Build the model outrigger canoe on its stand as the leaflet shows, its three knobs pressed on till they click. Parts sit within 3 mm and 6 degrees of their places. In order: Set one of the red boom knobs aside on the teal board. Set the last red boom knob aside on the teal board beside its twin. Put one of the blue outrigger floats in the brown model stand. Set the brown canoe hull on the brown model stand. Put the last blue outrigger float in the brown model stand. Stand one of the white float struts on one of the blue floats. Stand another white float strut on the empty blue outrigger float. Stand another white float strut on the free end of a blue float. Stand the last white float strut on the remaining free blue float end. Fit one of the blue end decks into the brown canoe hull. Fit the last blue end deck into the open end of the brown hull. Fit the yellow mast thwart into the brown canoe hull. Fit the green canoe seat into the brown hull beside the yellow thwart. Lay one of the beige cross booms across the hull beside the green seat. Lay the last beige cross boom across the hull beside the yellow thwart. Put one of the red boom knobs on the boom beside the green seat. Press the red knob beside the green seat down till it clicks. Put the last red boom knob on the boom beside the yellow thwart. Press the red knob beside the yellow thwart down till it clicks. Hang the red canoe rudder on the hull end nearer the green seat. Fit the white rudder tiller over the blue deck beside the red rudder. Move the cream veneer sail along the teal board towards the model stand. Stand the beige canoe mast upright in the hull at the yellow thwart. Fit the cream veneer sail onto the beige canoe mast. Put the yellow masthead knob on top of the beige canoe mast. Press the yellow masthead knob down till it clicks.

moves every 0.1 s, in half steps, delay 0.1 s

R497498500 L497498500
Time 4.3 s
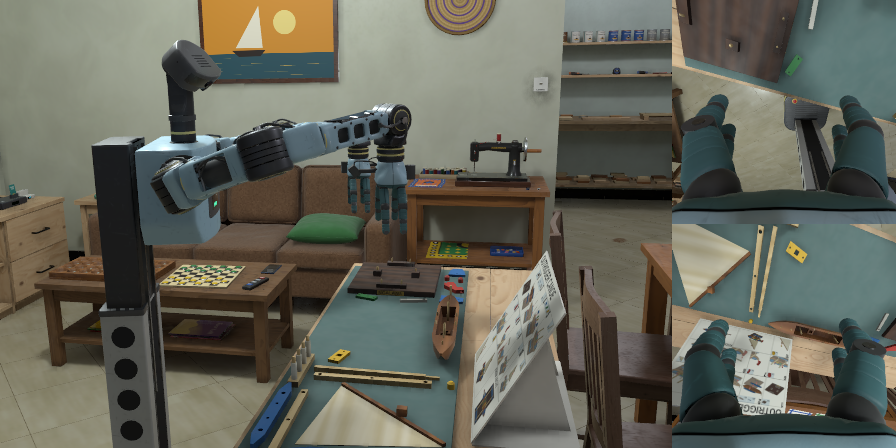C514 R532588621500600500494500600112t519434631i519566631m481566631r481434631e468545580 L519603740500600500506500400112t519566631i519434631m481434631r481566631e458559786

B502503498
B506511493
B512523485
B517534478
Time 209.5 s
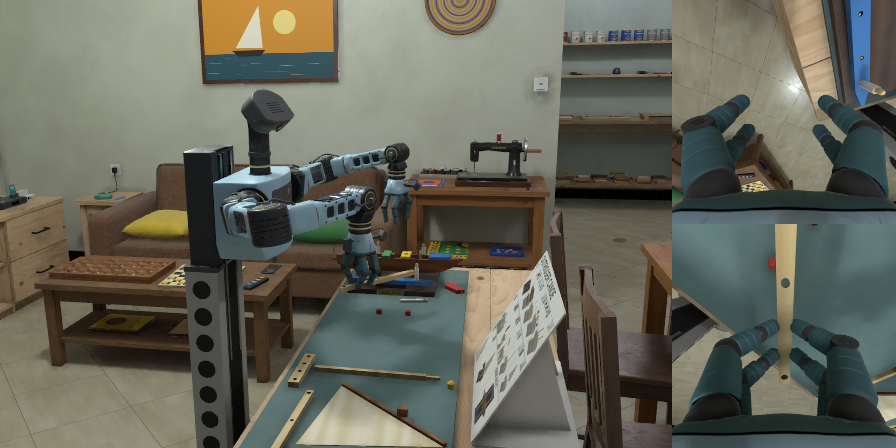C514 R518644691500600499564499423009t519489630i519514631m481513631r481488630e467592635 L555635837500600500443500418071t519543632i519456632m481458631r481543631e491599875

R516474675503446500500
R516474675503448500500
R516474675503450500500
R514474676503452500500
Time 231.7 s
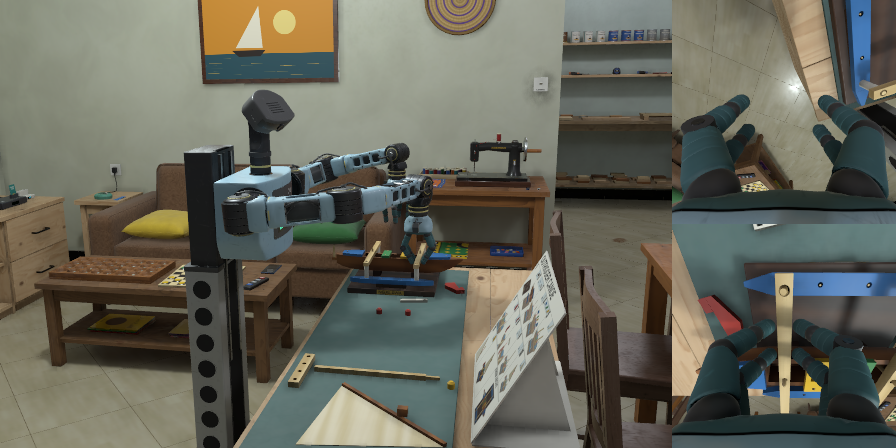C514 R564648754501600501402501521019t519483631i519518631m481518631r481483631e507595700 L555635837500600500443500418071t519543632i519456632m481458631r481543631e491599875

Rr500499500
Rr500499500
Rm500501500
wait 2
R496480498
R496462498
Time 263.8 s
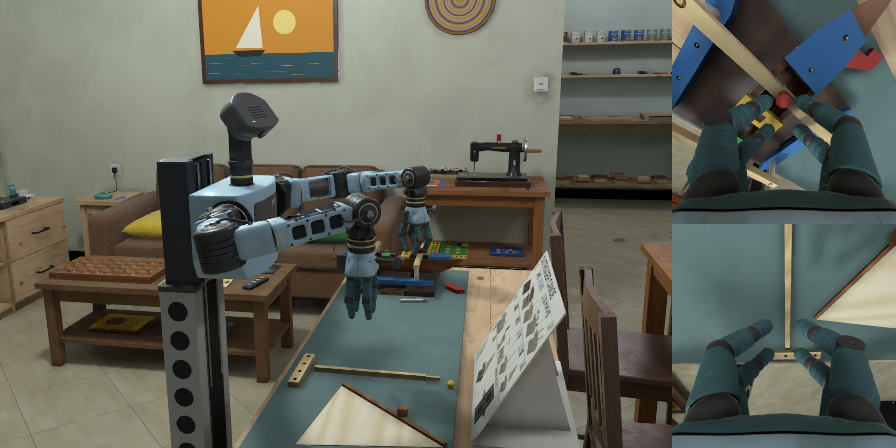C514 R515635608500600501477501403023t519481631i519519631m481520631r481480631e443592585 L563643766501600500553500415023t519519631i519480631m481481631r481519631e505602816

L498480501
L498486501
hold
hold
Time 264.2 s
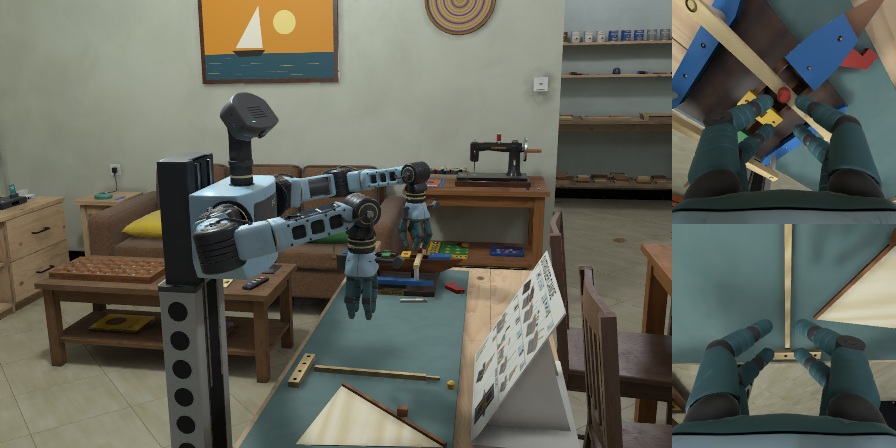C514 R515635608500600501477501403023t519481631i519519631m481520631r481480631e443592585 L563640767501600500553500415022t519519631i519481631m481481631r481519631e505601816

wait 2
Lt500494500i500506500m500505500r500496500
hold
Lt500494500i500506500m500505500r500496500
Lt500494500i500506500m500505500r500496500
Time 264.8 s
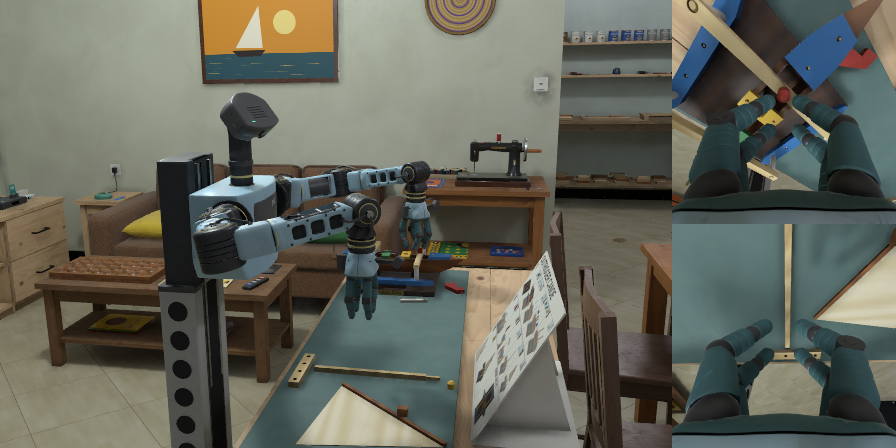C514 R515635608500600501477501403023t519481631i519519631m481520631r481480631e443592585 L563640766501600500553500415014t519515632i519484631m481484631r481516631e506601815

Lt500494500i500506500m500505500r500496500
Lt500494500i500506500m500505500r500496500
Lt500494500i500506500m500505500r500496500
Li500505500m500505500r500496500
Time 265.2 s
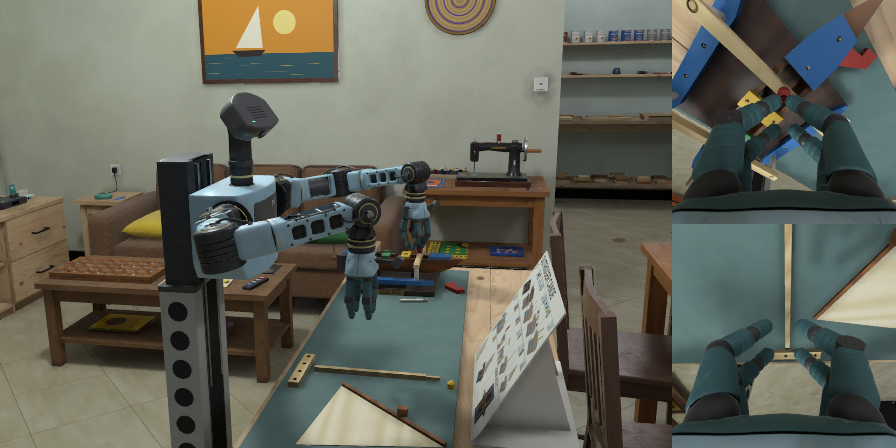C514 R515635608500600501477501403023t519481631i519519631m481520631r481480631e443592585 L563640766501600500553500415001t519508632i519491631m481489631r481512631e506601815

Lm500505500r500496500
Lt500498499r500496500
L498502501r500496500
L498508501t500497498i500506498m500503499r500498499
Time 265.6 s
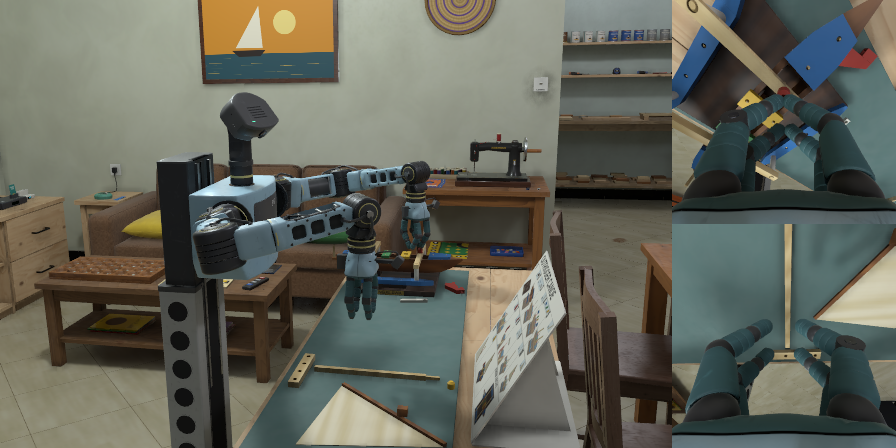C514 R515635608500600501477501403023t519481631i519519631m481520631r481480631e443592585 L563640766501600500553500415000t519506632i519493632m481494632r481508631e506601815

L498512504t500496498i500507497m500504498r500497498
L497514503i500507497
L498516501t500485492i500523487m500520488r500481489
L498520501498500501500t500483492i500523487m500521488r500480489e500498503
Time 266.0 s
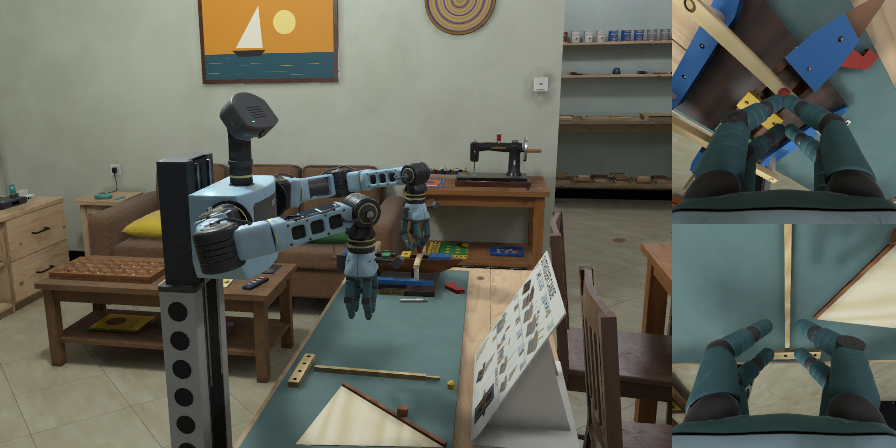C514 R515635608500600501477501403023t519481631i519519631m481520631r481480631e443592585 L563641767501600500553499415000t519506631i519493632m481495631r481508631e505601816

L500522503t500487495i500517491m500514493r500487494
L500522503t500492497i500511495m500507497r500494498
L500522503
Lr500493497
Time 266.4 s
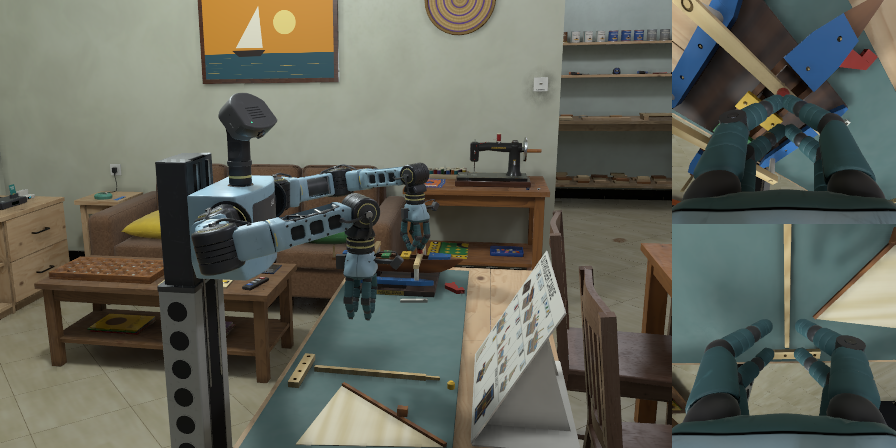C514 R515635608500600501477501403023t519481631i519519631m481520631r481480631e444592585 L563642766502600500553499415000t519505631i519493632m481496631r481508631e505600816

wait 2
L498502504
L498484504
L498472504
L497466503t500494497i500512495
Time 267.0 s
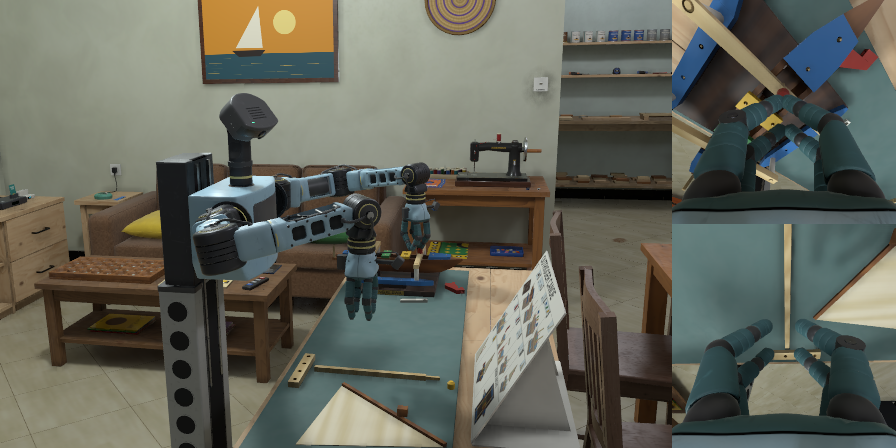C514 R516635608500600501477501403023t519481631i519519631m481520631r481480631e444593585 L563641767501600500553499415000t519504631i519493632m481496631r481508631e505600816

L494474502t500493496i500513494m500509495r500491496
Lt500492496i500515493m500510495r500490495
Lt500491496i500516493m500512494r500488495
Lt500490495i500517492m500513493r500487494
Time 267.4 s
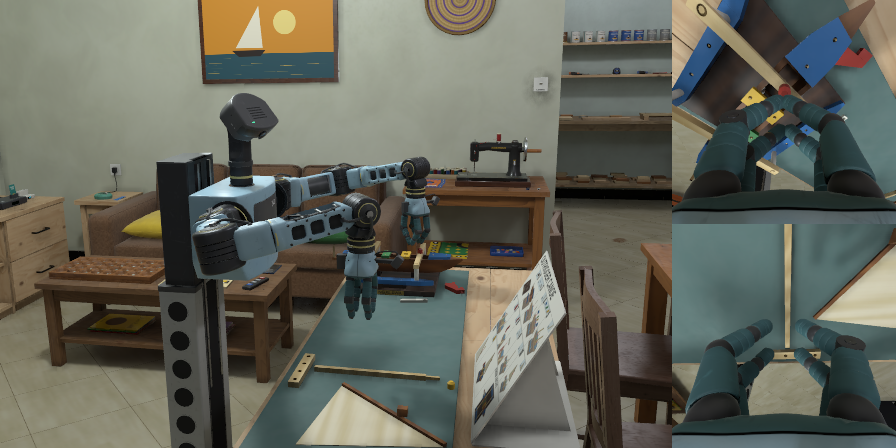C514 R515634608500600501477501403023t519481631i519519631m481520631r481480631e443593585 L563637767501600499553499415000t519504631i519493632m481496631r481507630e505599816

Li500518491m500514493r500486493
Lt500489494i500519490m500515492r500485492
L502486496t500492496i500515492m500512494r500488494
L510464490500496500500t500505499i500500497m500497498r500502498
L529462472500482500500t500519500i500483499m500481500r500517500
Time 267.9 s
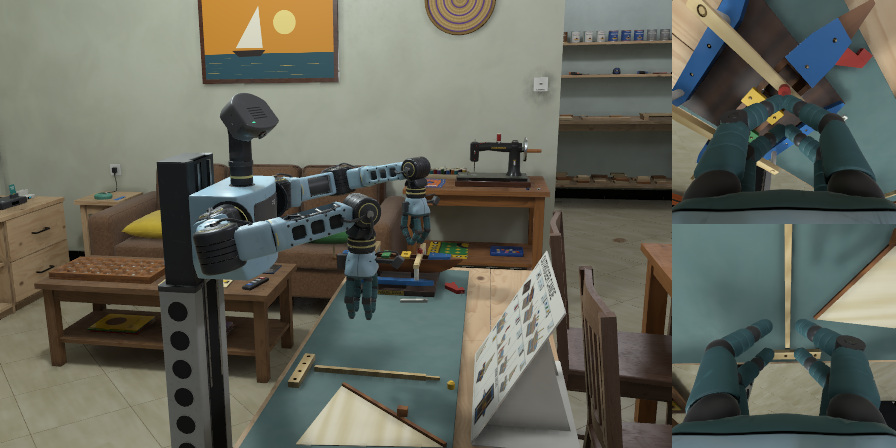C514 R515635608500600501477501403023t519481631i519519631m481520631r481480631e443592585 L563637767500600499553499415000t519505631i519494632m481496630r481507630e506599815

L552488450500460500500t500523500i500477500m500476501r500522501
L570518433500438500500r500519502
L573538428500424500500r500510501
L568542432502418499500i500495500
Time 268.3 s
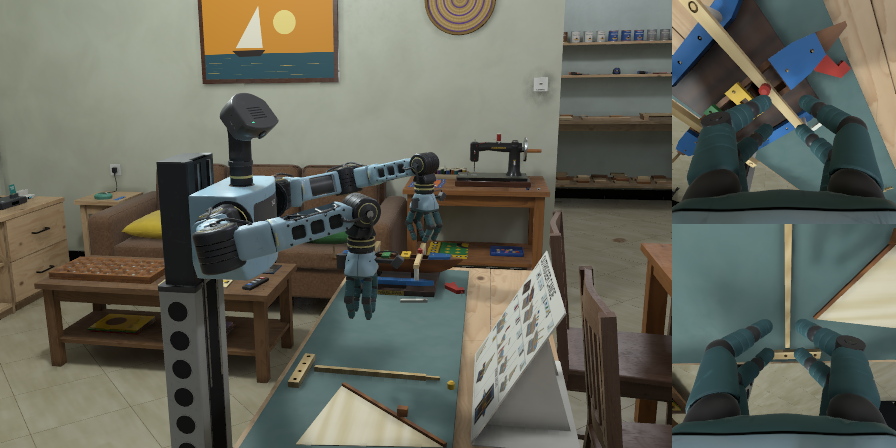C514 R515635608500600501477501403023t519481631i519519631m481520631r481480631e443592585 L570634760500600499568499426033t519526631i519476631m481476631r481524631e512597807

L565542437502418499500i500499500m500498500
L562542440502418499500
L562542440500418497500t500499500i500501500m500501500
L560544441500422497500m500501500
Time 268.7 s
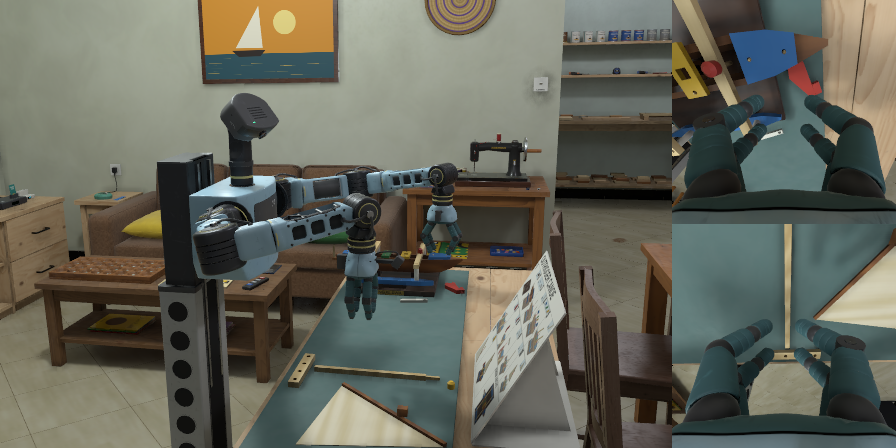C514 R515635608500600501477501403023t519481631i519519631m481520631r481480631e443592585 L581641749499600500593501464041t519529631i519472631m481472631r481528631e520599793

L557548446500428497500
L547552457500440497500
L532558469500452497500
L519554482500466497500
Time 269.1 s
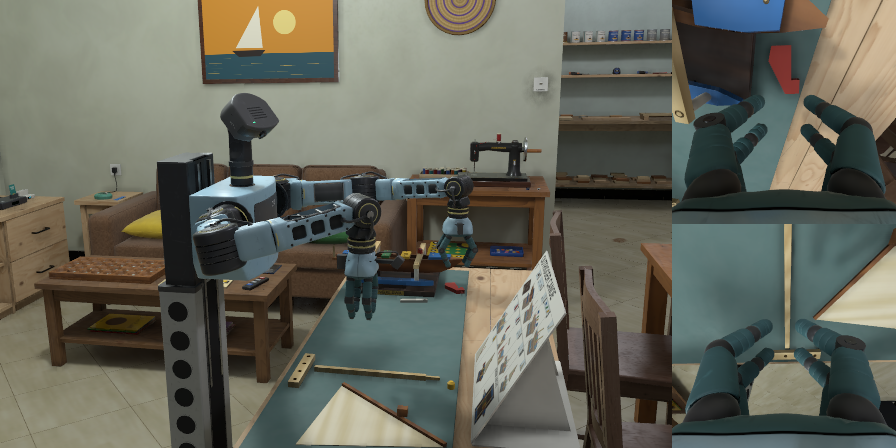C514 R515635608500600501477501403023t519481631i519519631m481520631r481480631e443592585 L591648740499600500600501505040t519528631i519472631m481473631r481528631e524600777

L508544494
L502528499
hold
L498506501500498500500
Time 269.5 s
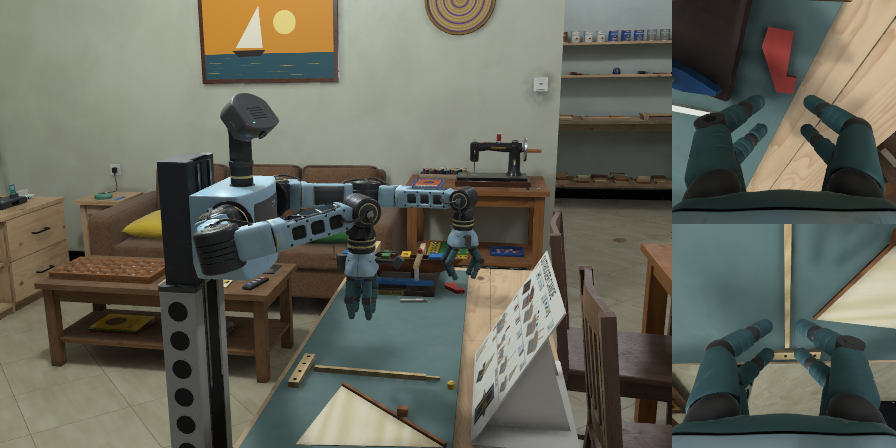C514 R515635608500600501477501403023t519481631i519519631m481520631r481480631e443593585 L594656737500600500598500519039t519528631i519472631m481473631r481528631e525603772

hold
hold
hold
L497520503
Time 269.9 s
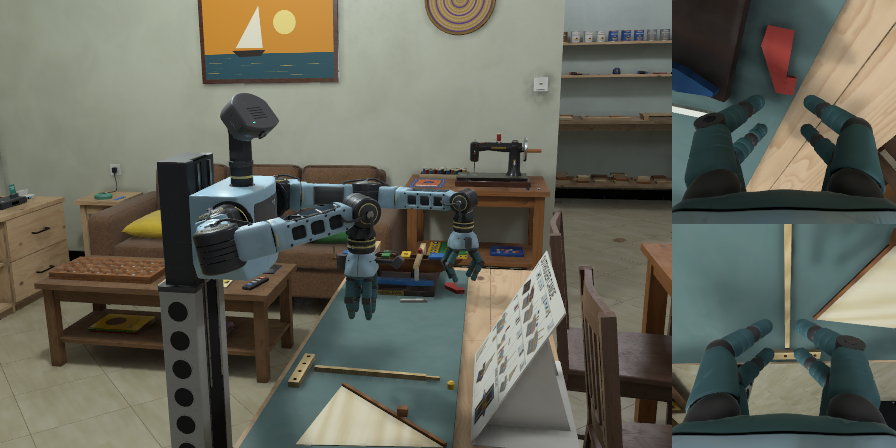C514 R515635608500600501477501403023t519481631i519519631m481520631r481480631e443593585 L594657737500600500598500520039t519528631i519472631m481473631r481528631e525603771

L497542503
L497556503
L498554501
L497542500
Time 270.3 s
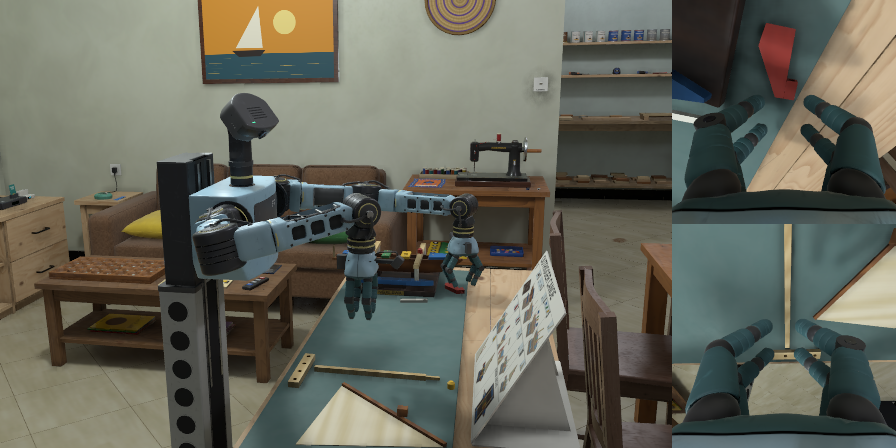C514 R515635608500600501477501403023t519481631i519519631m481520631r481480631e443593585 L594662737500600500598500520039t519528631i519472631m481473631r481528631e525606771

L497528500
hold
hold
L497500503
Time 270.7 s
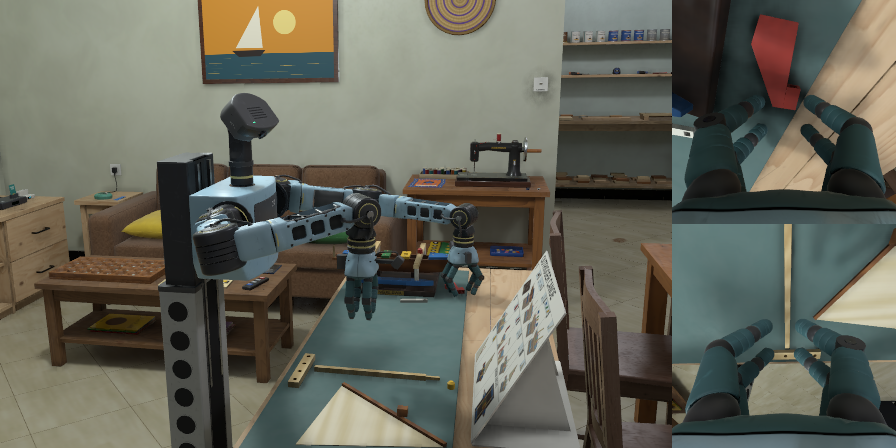C514 R515635608500600501477501403023t519481631i519519631m481520631r481480631e443593585 L594668737500600500598500520039t519528631i519472631m481473631r481528631e524608770

hold
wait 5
L494498502
hold
hold
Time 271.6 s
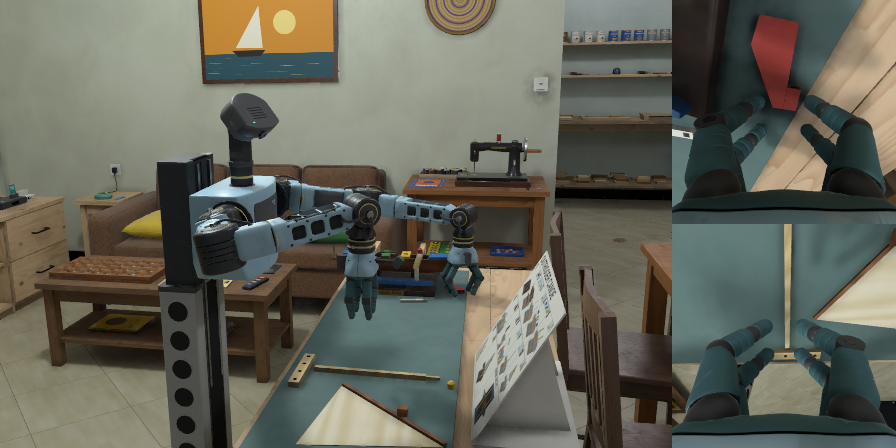C514 R515635608500600501477501403023t519481631i519519631m481520631r481480631e443593585 L594668737500600500598500520039t519528631i519472631m481473631r481528631e524608770

hold
hold
Lt500495500i500505500m500506500r500495500
hold
Lt500495500i500505500r500495500
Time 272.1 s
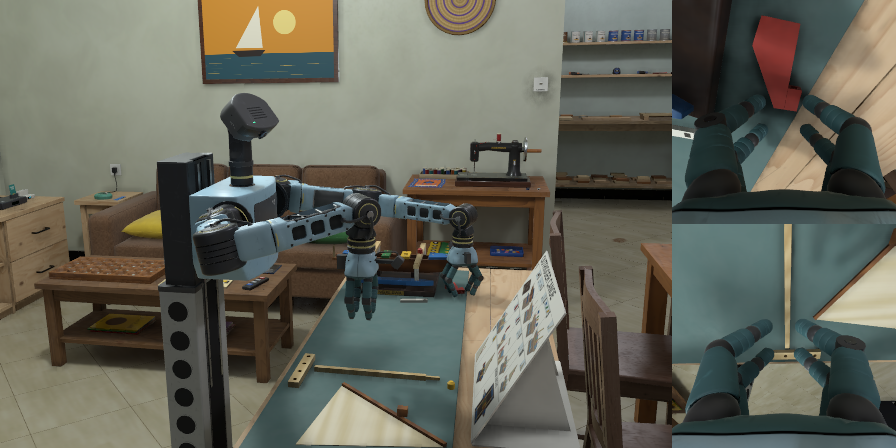C514 R515635608500600501477501403023t519481631i519519631m481520631r481480631e443593585 L593668737500600500598500520035t519526631i519474631m481475631r481526631e524608771

Lt500495500i500505500m500506500r500495500
Lt500495500i500505500m500506500r500495500
Lt500495500i500505500m500506500r500495500
Lt500501500i500501500m500506500r500495500
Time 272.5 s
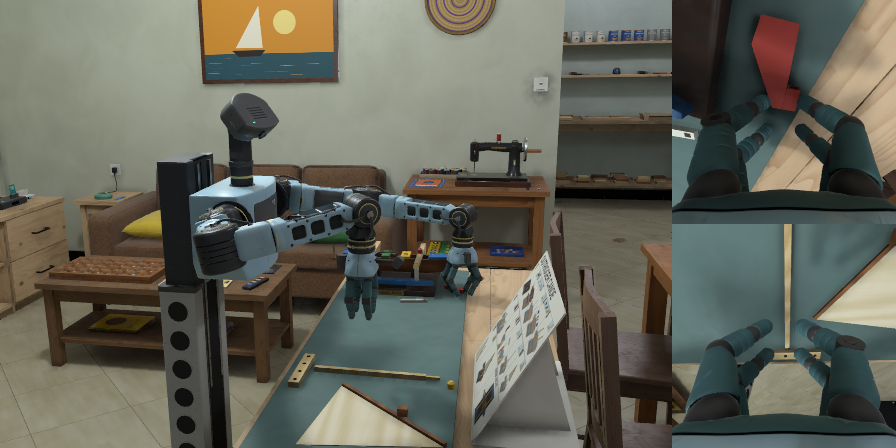C514 R515635608500600501477501403023t519481631i519519631m481520631r481480631e443593585 L593668737500600500598500520026t519520631i519479632m481482631r481520631e524608771

Lm500506500r500495500
Li500500499m500506500r500495500
Lm500506500r500495500
Lm500506500r500495500
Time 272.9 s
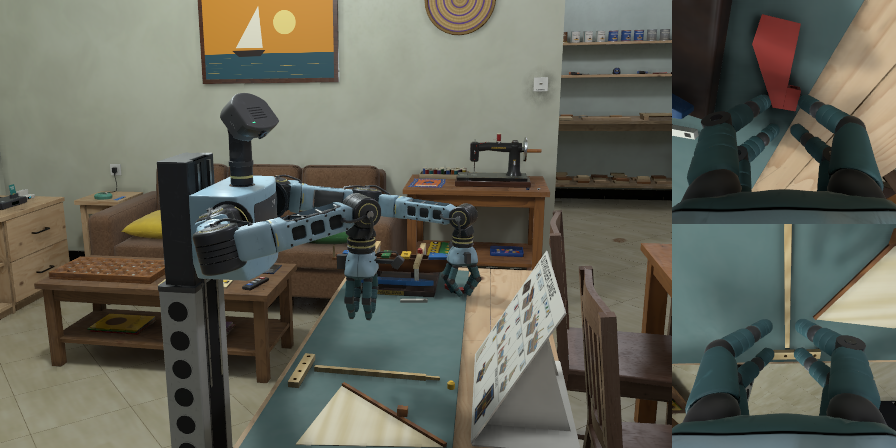C514 R515635608500600501477501403023t519481631i519519631m481520631r481480631e443593585 L593668737500600500598500520027t519522631i519479631m481488631r481515631e524608771

Lm500506500r500495500
Lm500505500r500495500
Lr500495500
Lr500495500
